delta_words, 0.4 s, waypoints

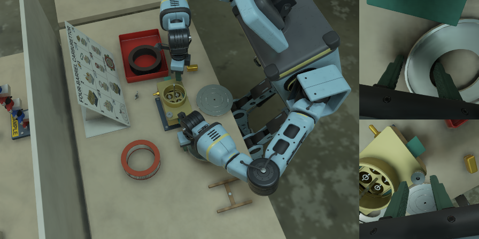R -9 1081 799, 1 100 0, 13 0 99, 37. L 44 1222 534, 1 100 1, 96 -2 28, 52. Base. Camera 1236, -1 88 48, 100 1 0

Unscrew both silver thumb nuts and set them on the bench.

R right 0 L left 10 up 61 away 9 cw 11 tipleft 1 close 16 B500500500
